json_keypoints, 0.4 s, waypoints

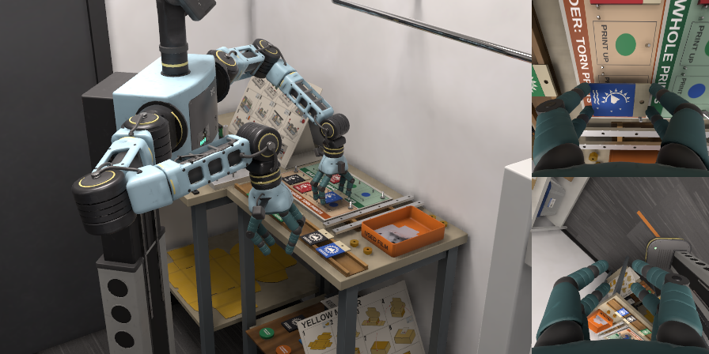R 364 -298 288, 17 0 -98, -98 0 -17, 30, tips 19 -23 131, 19 23 131, -19 23 131, -19 -23 131. L 364 410 37, 0 -1 -100, 71 70 -1, 75, tips 19 45 131, 19 -46 131, -19 -46 131, -19 45 131. Base. Camera 636 -1456 1018, -22 87 -44, 97 24 -2
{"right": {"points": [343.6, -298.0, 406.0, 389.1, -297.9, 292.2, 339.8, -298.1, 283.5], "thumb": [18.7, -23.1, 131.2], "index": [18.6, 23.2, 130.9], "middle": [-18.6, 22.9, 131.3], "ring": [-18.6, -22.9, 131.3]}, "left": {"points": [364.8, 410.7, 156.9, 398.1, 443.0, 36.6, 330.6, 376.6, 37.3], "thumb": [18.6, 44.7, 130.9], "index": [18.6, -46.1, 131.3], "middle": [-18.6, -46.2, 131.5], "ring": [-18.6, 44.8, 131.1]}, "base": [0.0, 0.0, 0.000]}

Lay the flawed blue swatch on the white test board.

{"right": {"points": [343.1, -298.2, 406.0, 389.1, -298.0, 292.3, 338.8, -298.1, 283.4], "thumb": [18.7, -23.0, 131.1], "index": [18.6, 23.9, 131.5], "middle": [-18.6, 22.9, 131.2], "ring": [-18.6, -23.5, 130.6]}, "left": {"points": [367.5, 414.8, 144.9, 396.3, 442.4, 24.9, 338.3, 386.9, 25.0], "thumb": [18.6, 33.4, 130.8], "index": [18.6, -27.1, 131.0], "middle": [-18.6, -28.3, 131.2], "ring": [-18.6, 27.4, 130.8]}, "base": [0.2, 0.2, -0.001]}
